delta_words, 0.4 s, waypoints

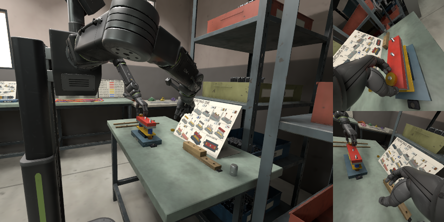R 57 141 689, -33 93 17, 44 0 90, 40, tips 12 13 105, 20 65 106, 5 66 106, -8 34 55, -17 33 50. L -166 223 1076, 0 100 0, -83 0 56, 44, tips 13 -11 104, 20 -67 105, 5 -67 105, -9 -34 51, -18 -34 47. Base. Camera 372, 1 18 98, 100 -4 0

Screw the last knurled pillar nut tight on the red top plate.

R right 0 tipaway 0 open 1t500499500l500500500 L up 8 away 1 close 1t500500500i500500500m500500500r500500503l501500502 B500500500
